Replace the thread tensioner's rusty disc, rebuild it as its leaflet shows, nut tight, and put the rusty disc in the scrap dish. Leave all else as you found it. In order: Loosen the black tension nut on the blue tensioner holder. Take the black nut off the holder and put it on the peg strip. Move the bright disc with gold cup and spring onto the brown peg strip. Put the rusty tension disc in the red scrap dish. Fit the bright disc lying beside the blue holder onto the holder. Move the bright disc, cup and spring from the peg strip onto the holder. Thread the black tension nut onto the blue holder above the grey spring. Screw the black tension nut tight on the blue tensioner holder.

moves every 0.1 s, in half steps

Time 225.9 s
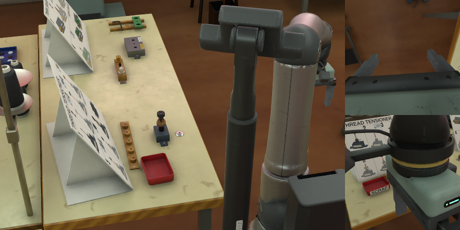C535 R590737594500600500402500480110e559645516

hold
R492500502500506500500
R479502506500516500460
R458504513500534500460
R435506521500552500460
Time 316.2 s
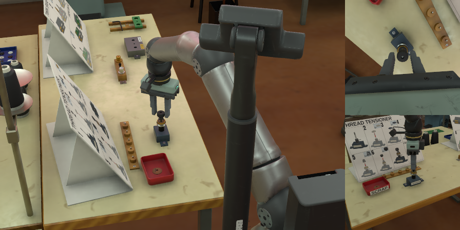C535 R483765628500600500404500528034e519672552

R500500500500394500500
R500498500500394500500
R500500500500394500500
R500500500499392498500
R500500500499394498500
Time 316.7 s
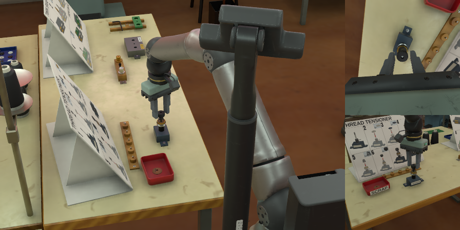C535 R483765628500600500427500431034e526672556

R500500500500394500500
R500500500500394500500
R500500500500394500500
R500500500500392500500
R502500499500394500500
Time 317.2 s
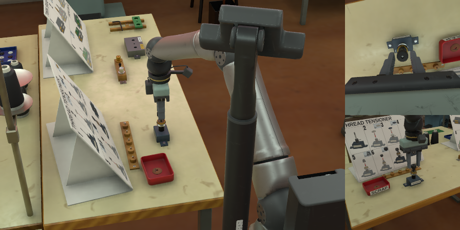C535 R483765628500600500522500402034e532673559

R500502500500394500500
R500502500500394500500
R500500500500394500500
R500500500500394500500
R500500500500394500500
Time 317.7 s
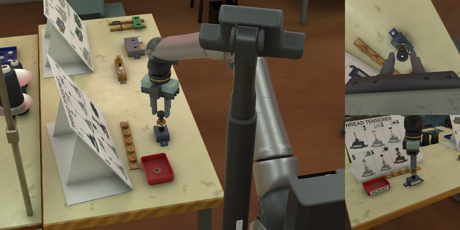C535 R483765628500600500595500469034e539675564

R500500500500392500500
R500500500500392500500
R500500500500394500500
R500500500500408500500
R500500500500448500500
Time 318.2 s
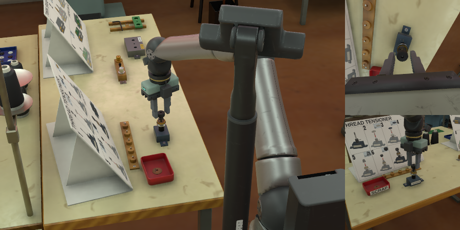C535 R483765628500600500582500558034e545679568

hold
hold
hold
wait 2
R500502500
hold
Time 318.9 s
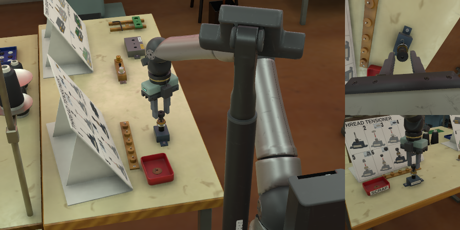C535 R483765628500600500580500560034e546679568

hold
hold
R500500500500500500466
hold
hold
hold
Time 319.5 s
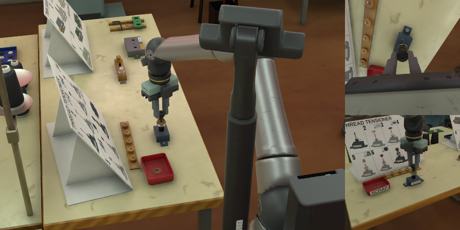C535 R483765628500600500580500560024e546679568

R500500500500514500500
R500500500500554500500
R500500500500592500500
R500500500500606500500
R500500500500606500500
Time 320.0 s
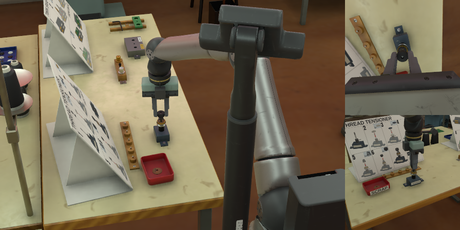C535 R483765628500600500600500493024e542677566

R500500500500606500500
R500500500500606500500
R500500500500608500500
R500500500500608500500
R500500500500606500500
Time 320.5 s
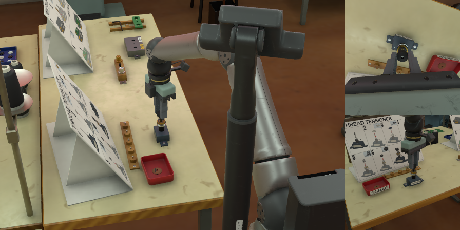C535 R483765628500600500545500411024e535674561

R500500500500606500500
R500500500500606500500
R500500500500606500500
R500500500500608500500
R500500500500606500500
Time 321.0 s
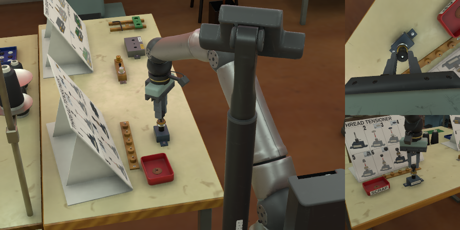C535 R483765628500600500446500416024e529672557

R500500500500606500500
R500500500500608500500
R500500500500606500500
R500500500500606500500
R500500500500608500500
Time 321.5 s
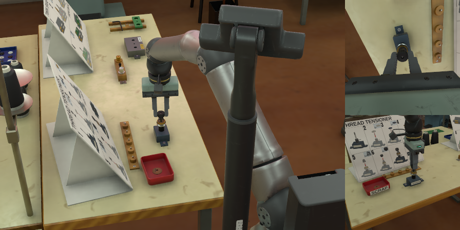C535 R483765628500600500400500504024e522672553

R499500498500606500500
R499500498500606500500
R500500500500606500500
R500500500500608500500
R500500500500608500500
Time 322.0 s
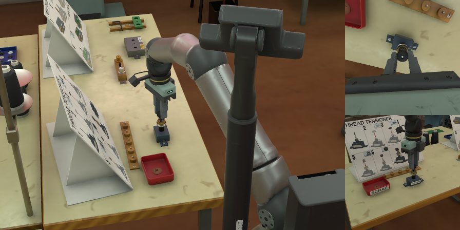C535 R483765628500600500453500588024e515673550

R500500500500606500500
R500500500500606500500
R500500500500608500500
R500500500500608500500
R500500500500606500500
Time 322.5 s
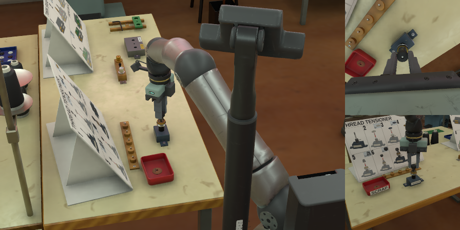C535 R483765628500600500552500586024e508675547

R500500500500594500500
R500500500502554499500
hold
R500500500500504500500
hold
R500500500500502500536
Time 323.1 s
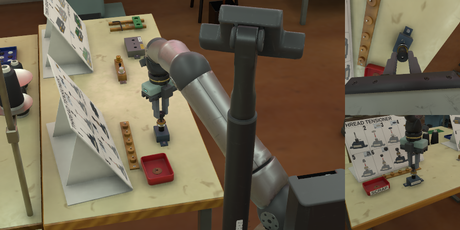C535 R483765628500600500577500564023e505677545

hold
hold
hold
R500496500
R500486500
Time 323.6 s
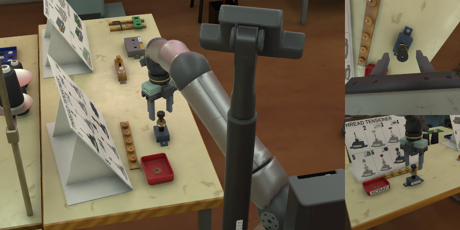C535 R483765628500600500577500564059e505676545

R500470500
R500448500
R499428498
R501416498
R500416500
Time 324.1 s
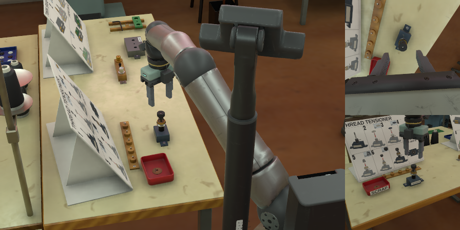C535 R483749628500600500577500564059e508672542

R501430502
R501452502
R500476500
hold
hold
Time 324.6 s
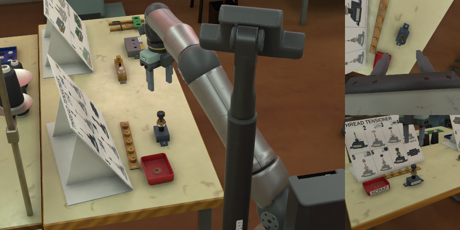C535 R483738628500600500577500564059e510670542

hold
hold
hold
hold
hold
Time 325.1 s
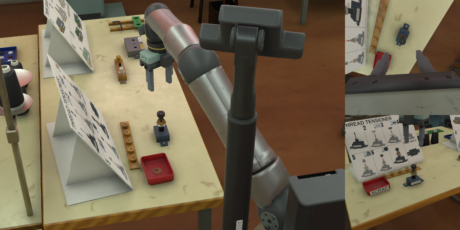C535 R483738628500600500577500564059e510670542

hold
hold
hold
hold
hold
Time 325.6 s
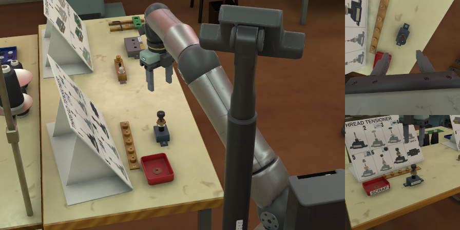C535 R483738628500600500577500564059e510670542

done
